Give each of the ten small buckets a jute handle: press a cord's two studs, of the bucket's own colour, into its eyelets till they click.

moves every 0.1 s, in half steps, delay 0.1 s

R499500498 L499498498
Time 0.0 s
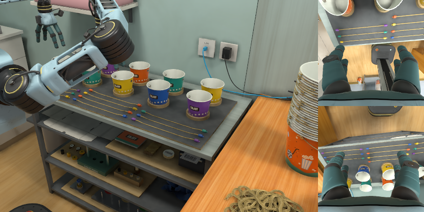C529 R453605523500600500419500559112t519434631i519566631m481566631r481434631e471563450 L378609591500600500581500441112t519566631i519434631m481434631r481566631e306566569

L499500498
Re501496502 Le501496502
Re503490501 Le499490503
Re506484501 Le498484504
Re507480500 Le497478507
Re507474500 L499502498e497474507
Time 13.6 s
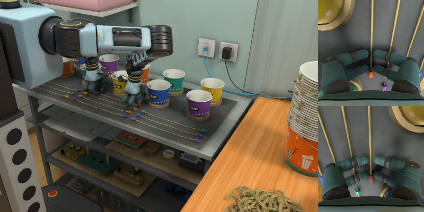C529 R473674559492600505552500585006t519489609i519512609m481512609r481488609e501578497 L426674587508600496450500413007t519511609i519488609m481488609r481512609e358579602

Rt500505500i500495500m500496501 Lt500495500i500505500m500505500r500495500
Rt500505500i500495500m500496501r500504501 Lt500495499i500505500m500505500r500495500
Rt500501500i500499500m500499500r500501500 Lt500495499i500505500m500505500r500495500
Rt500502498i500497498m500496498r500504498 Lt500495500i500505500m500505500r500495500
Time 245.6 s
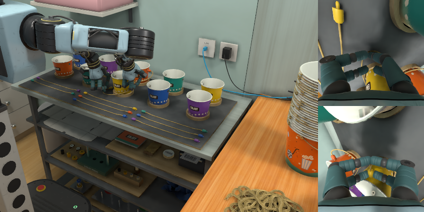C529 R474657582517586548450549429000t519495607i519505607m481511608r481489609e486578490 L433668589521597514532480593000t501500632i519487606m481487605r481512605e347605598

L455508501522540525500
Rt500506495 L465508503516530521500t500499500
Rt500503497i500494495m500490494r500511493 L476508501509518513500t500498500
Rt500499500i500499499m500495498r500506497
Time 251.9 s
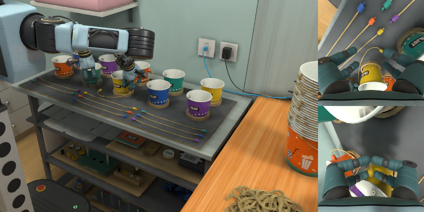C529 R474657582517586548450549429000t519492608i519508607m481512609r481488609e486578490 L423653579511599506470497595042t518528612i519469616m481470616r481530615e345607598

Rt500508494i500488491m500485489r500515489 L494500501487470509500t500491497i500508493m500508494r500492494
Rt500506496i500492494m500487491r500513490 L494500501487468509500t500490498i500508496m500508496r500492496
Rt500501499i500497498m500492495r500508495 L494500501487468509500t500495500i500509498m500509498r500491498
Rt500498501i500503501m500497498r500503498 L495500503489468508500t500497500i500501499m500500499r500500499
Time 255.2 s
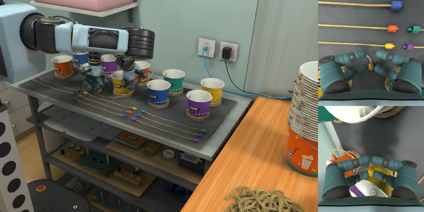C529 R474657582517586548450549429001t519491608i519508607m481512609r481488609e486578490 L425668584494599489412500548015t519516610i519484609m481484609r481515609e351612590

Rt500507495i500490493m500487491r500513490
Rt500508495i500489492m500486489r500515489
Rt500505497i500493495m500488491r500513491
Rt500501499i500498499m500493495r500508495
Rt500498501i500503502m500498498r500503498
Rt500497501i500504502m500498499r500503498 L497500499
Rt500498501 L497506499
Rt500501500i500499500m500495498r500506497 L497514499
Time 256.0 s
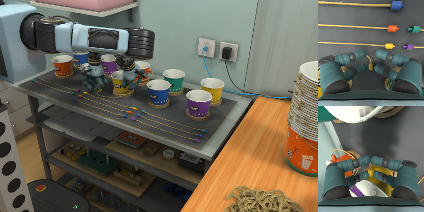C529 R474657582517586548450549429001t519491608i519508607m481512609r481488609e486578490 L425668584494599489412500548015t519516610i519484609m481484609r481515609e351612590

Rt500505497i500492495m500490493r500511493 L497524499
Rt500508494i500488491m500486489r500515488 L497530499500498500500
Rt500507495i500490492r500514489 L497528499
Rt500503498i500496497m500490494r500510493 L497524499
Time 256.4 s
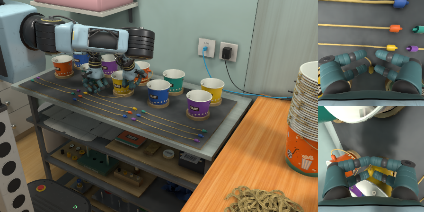C529 R474657582517586548450549429000t519494606i519505605m481510608r481490609e486578490 L425672584494599489412500547015t519516610i519484609m481484609r481515609e351612589

Rt500499501i500501501m500495498r500505497
Rt500497502i500504502m500498499r500502499
L498504501
Ri500502501 Lt500495499i500505500m500505500r500495500
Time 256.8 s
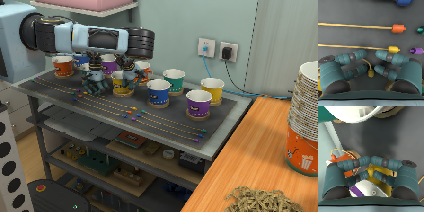C529 R474657582517586548450549429000t519492608i519508607m481511609r481488609e486578490 L425674584494599489412500547015t519516610i519484609m481485609r481515609e351613589

Rt500503498i500496497m500492495r500508495 L498502501498500501500
Rt500507495i500490493m500488491r500513490 Lt500495500i500505500
Rt500508494i500489491m500486489r500515488 L497502499t500495500i500505500m500504500r500496500
Rt500505497i500493495m500488492r500513491 Lt500495500i500505500m500504501r500496501
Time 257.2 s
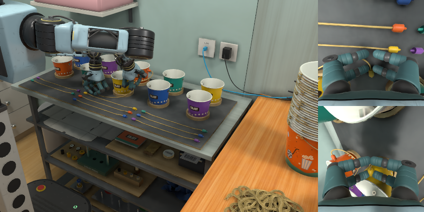C529 R474657582517586548450549429000t519494606i519505605m481510608r481489608e486578490 L425674584494599489412500547003t519510609i519490609m481489608r481511608e352613588

Rt500501499i500498499m500493496r500508495 Lt500495500i500505500m500504501r500496501
Rt500498502i500503502m500498499r500503499 Lt500495500i500505500m500504501r500496501
Rt500497501i500504502m500498499r500502499 Lt500495500i500505500m500505501r500495501
Rt500498501 Lt500494499i500506499m500500501r500501500
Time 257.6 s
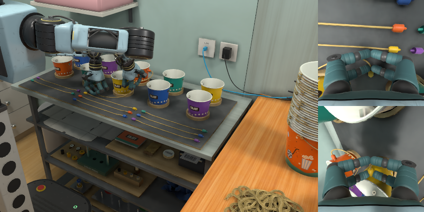C529 R474657582517586548450549429000t519492608i519507607m481511609r481488609e486578490 L425674584494599489412500547000t519505610i519493611m481492609r481508609e352613588

Rt500501500i500499500m500495498r500505497 Lt500495499i500507499m500499500r500501500
Rt500505497i500492496m500490494r500511493 Lt500497497i500505496m500503498r500497498
Rt500508494i500488491m500486490r500515489 Lt500496495i500507493m500505497r500494497
Ri500490492 Li500507493
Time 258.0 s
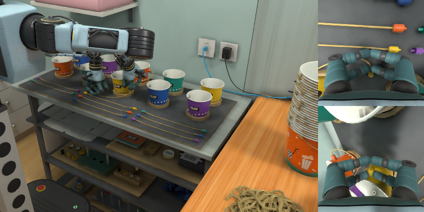C529 R474657582517586548450549429000t519494607i519505606m481510608r481489609e486578490 L425674584494599489412500547000t519505611i519493611m481492608r481507608e352613588

Rt500503498i500496497m500491494r500510493 Lm500505498r500495498
Rt500499500i500501500m500496497r500505497
Rt500497502i500504502m500499499r500502499 L497496499
Rm500498499 L496488497
Rt500499501 L494478497500500500500
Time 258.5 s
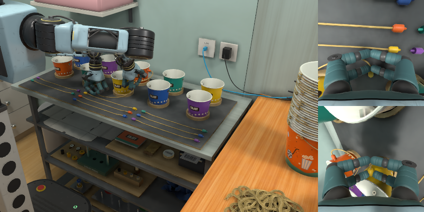C529 R474657582517586548450549429000t519492608i519507607m481511608r481489609e486578490 L425674584494599489412500547000t519505610i519494610m481493609r481507609e352613588

Rt500501499i500499499m500496498r500505497 L494466494504504498500m500505497
Rt500502499i500497499 L494456494508510494500
Rt500502499 L494450494513516491500
Rt500502500 L496450493517520489500
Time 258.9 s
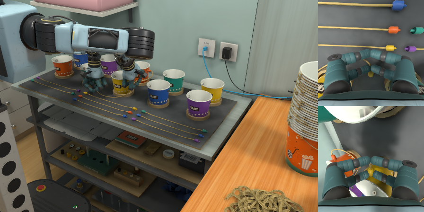C529 R474657582517586548450549429000t519493607i519507606m481511608r481489609e486578490 L425669583495599491413500549000t519505610i519494610m481493609r481507609e351612590

L496456493517520489500
Rt500500501i500500501m500498499r500503499 L497470495511516492500
L496482497
L497492499502504499500
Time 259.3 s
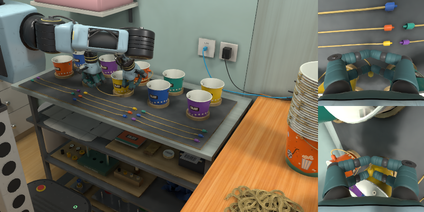C529 R474657582517586548450549429000t519493609i519507608m481511608r481488609e486578490 L424662582501600500419501558000t519505610i519494610m481493609r481507609e348611593

Rt500502499i500497499m500496498r500505497
hold
Rt500503499
Rt500501500i500499500m500498499r500503499 L497500499
Ri500500499
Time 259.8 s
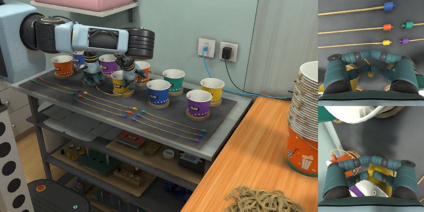C529 R474657582517586548450549429000t519493608i519507608m481511608r481488609e486578490 L424662582501600500419501559000t519505610i519494610m481493609r481507609e348611593

Rt500500499i500500499
hold
hold
Rt500501499i500498500
Rt500501500
hold
hold
hold
Ri500499499
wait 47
L493482504506524494500
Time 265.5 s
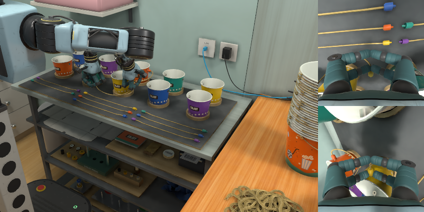C529 R474657582517586548450549429000t519493609i519506608m481511608r481488609e486578490 L424662582501600500419501559000t519505610i519494610m481493609r481507609e348611593

L489466508515550490500
L483452516527578486500
L483450518536596488500
L487458523544602493500
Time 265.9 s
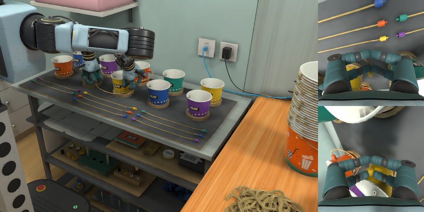C529 R474657582517586548450549429000t519493609i519506608m481511608r481488609e486578490 L423657584507599507437499578000t519505610i519494610m481493609r481507609e344608598

L495470525547602500500
L504480529552596509500
L510486536556592516500
L516490539554584521500
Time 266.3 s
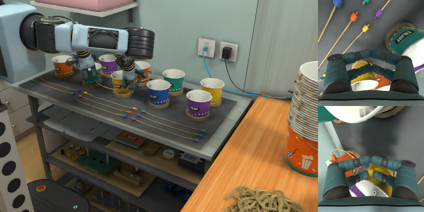C529 R474657582517586548450549429000t519493609i519506608m481511608r481488609e486578490 L423652588517595527487475596000t519505610i519494610m481493609r481507609e343601603

L522494541550574526500
L530504543544564531500
L537514544538554534500
L539518543529540530500
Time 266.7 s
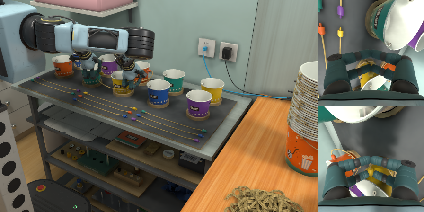C529 R474657582517586548450549429000t519493609i519506608m481511608r481488609e486578490 L426651594518589543525454585000t519505610i519494610m481493609r481507609e347596604

L537518539520528521500
L529514534
L524510533506508503500
L519506526
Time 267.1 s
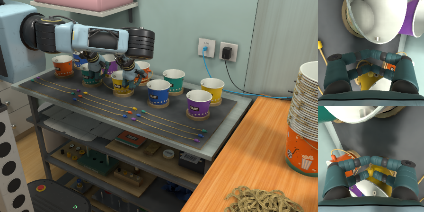C529 R474657582517586548450549429000t519493609i519506608m481511608r481488609e486578490 L433655602515585551548448571000t519505610i519494610m481493609r481507609e354593600

L515502519
L508500511
hold
hold
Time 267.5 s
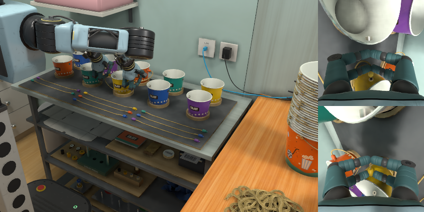C529 R474657582517586548450549429000t519493609i519506608m481511608r481488609e486578490 L435655605515584552548448570000t519505610i519494610m481493609r481507609e355593599

hold
hold
hold
hold
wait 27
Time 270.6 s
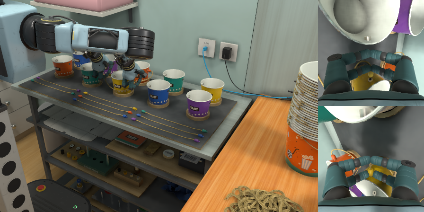C529 R474657582517586548450549429000t519493609i519506608m481511608r481488609e486578490 L435655605516584552548448570000t519505610i519494610m481493609r481507609e355593599

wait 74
L495498496501496502500
L496498493501492502500
L496498493
L499498494
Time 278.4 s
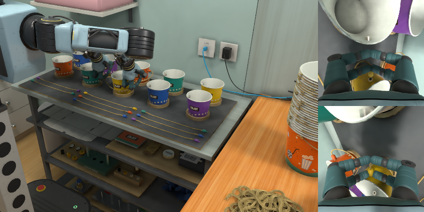C529 R474657582517586548450549429000t519493609i519506608m481511608r481488609e486578490 L435655605514584553547448571000t519505610i519494610m481493609r481507609e356593598

L500498496
L501498497
L503498496
L504498495
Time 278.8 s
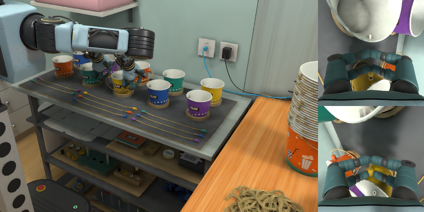C529 R474657582517586548450549429000t519493609i519506608m481511608r481488609e486578490 L435655604513584553546448572000t519505610i519494610m481493609r481507609e357593598

L504498495
hold
L501500497
hold
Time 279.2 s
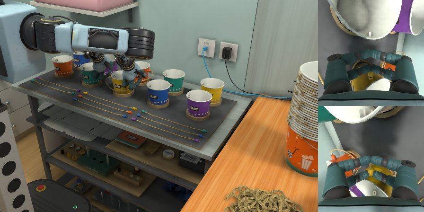C529 R474657582517586548450549429000t519493609i519506608m481511608r481488609e486578490 L436655604513584553546448572000t519505610i519494610m481493609r481507609e358593597

hold
hold
L499498498
hold
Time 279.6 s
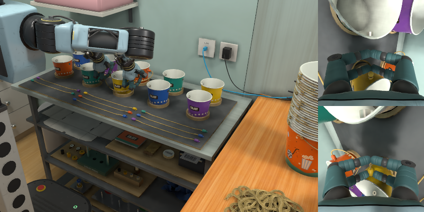C529 R474657582517586548450549429000t519493609i519506608m481511608r481488609e486578490 L436655603513584553546448572000t519505610i519494610m481493609r481507609e358593597

hold
hold
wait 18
L502498499
hold
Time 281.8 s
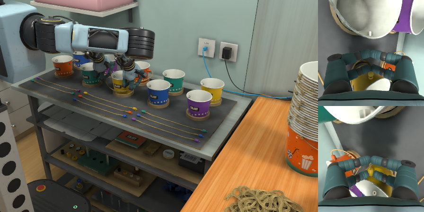C529 R474657582517586548450549429000t519493609i519506608m481511608r481488609e486578489 L436655603513584553546448572000t519505610i519494610m481493609r481507609e358593597

hold
L501498497
hold
hold
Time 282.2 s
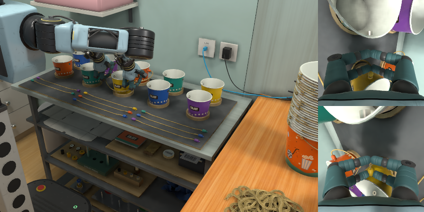C529 R474657582517586548450549429000t519493609i519506608m481511608r481488609e486578489 L437655603513584553546448572000t519505610i519494610m481493609r481507609e358593597

hold
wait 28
L501500497t500493495i500510492m500508494r500492494
R494500501 L502500495t500491492i500514488m500512490r500488490
R492500502 L505500493t500490491i500516486m500514488r500486488
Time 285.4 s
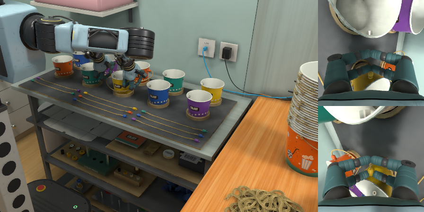C529 R474657582517586548450549429000t519493609i519506608m481511608r481488609e486578489 L437655603513584553546448572000t519504610i519494610m481493609r481506609e358593597

L507498492t500490492r500487489
R489500506 L509498491m500513489
R488500507 L510498490
R486500507 L511500487
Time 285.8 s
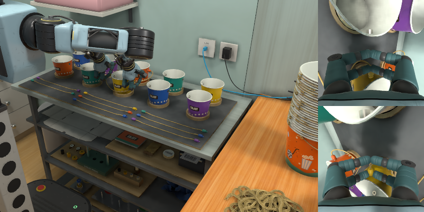C529 R474657582517586548449549429000t519493609i519506608m481511608r481488609e486578490 L437655603513584553546448572000t519504609i519494610m481494608r481506608e359593596

R482500509 L513500486
L513500486
R481500510 L513500486
L511498487
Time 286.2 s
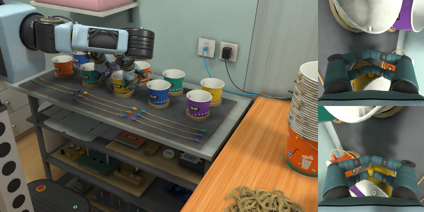C529 R474657583517586548449549429000t519493609i519506608m481511608r481488609e486578490 L438655602513584553546448572000t519504609i519494610m481494609r481506609e360593596

hold
Rm500498500 Lr500487489
hold
hold
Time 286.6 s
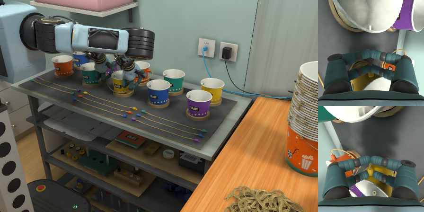C529 R474657583516586548449549429000t519493609i519506608m481511608r481488609e486578490 L438655602513584553546448572000t519504609i519494610m481494609r481506609e360593595

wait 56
R483498507 L506496490i500515487
R487498505t500498500i500502500m500500501r500502499 L503498494t500495495i500510491m500508492r500492492
R492498502500500500500t500494500i500507501m500504501r500498500 L501498497500500500500t500505498i500499496m500499497r500502497
R497498499t500491500i500510501m500506501r500495500 L499498498t500511500i500491499m500492500r500509500
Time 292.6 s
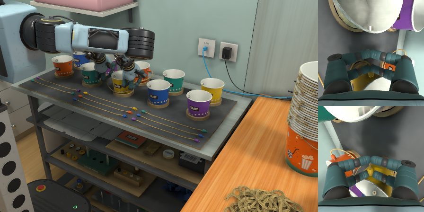C529 R474657583516586548449549429000t519493609i519507608m481511608r481488609e486578490 L438655603513584553546448572000t519504609i519494610m481494609r481506609e359593596

R504494495500502496500t500492500m500507501 L496494497498498496500t500510501m500491500r500510501
R511486487499502489500m500506501r500495500 L492490498498498492500i500492501m500491500r500509501
R518472479500502482500r500497500 L489480497496500484500m500495501r500505501
R521458471499502476500m500501500r500499500 L485468492495500478500m500499500r500501500
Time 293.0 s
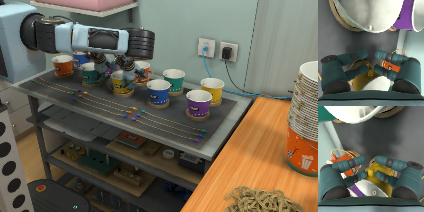C529 R475656582518586548450550429017t519483609i519516609m481517609r481483609e486577488 L438655602515584552544447573013t519515609i519485609m481484609r481516609e358593597

R520452465497498477500r500501500 L482460487493504479500
R519448458493488479500r500501500 L475454484495514487500m500501500
R515444451483460477500t500502499i500496498m500496498r500503498 L465448485498544508500
R509444443473432474500t500501500i500499500m500499500r500501500 L455446483502574529500
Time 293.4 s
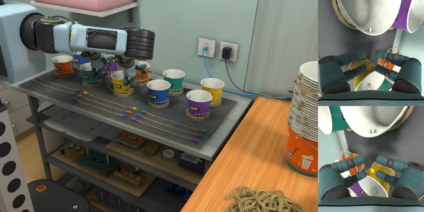C529 R478649576527584547459554427017t519483609i519517609m481518609r481483609e486575481 L436649600525584549542445572015t519515609i519484609m481484609r481516609e351591603

R498452440464412471500t500503498i500495497m500495497r500505497 L451454476506596545500
R488466439461402469500t500500501i500500501m500500501r500499501 L450468465508604550500
R476482438463400470500t500500501i500501501m500500501r500500501 L455482454508602550500
R466494436463402470500 L457492444509600547500
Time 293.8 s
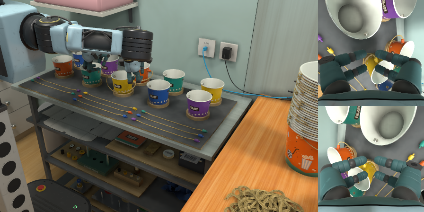C529 R479642568521588543497545411012t519485608i519513608m481515607r481486607e484573473 L430642597528587539576455546015t519515609i519484609m481484609r481516609e346585608

R460500433467402472500 L458500434508598545500
R455504433467402472500 L460504428509598543500
R454506434469400476500 L462506428507600539500
R453510437470400477500 L464510428506600537500
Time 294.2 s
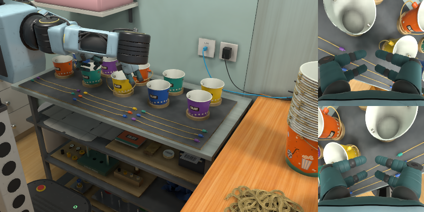C529 R473642558514592536551524417014t519484609i519515609m481515609r481485609e482572466 L423642587525592530597476496015t519515609i519484609m481484609r481516609e345579609

R457512444474398480500 L468512435504600534500
R460514451475396482500 L473514444503602532500
R466518457475392484500 L476518451503608530500
R468522461475386484500 L478524455500614530500
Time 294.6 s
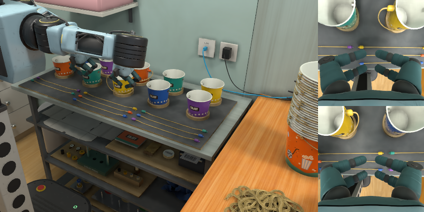C529 R466644547507596527592504461015t519484609i519515609m481515609r481485609e480573461 L418644576519596520579497439015t519515609i519484609m481484609r481516609e347576609

R471528463477382487500 L479530457498618526500
R473534462478380489500 L478536458497620524500
R476538463481382494500 L477538460496616518500
R479542464484390495500 L477542465496610514500
